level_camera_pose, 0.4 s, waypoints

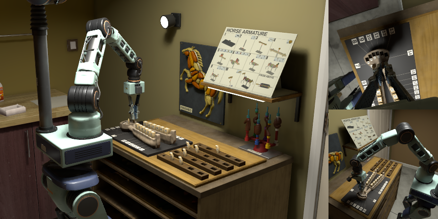R -155 655 2188, -1 100 -2, 78 2 63, 9. Base. Camera 767, 0 27 96, 100 -1 0
R461664797499600498578502563009 B500500500

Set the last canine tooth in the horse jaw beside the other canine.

R461668797499600498578502563000
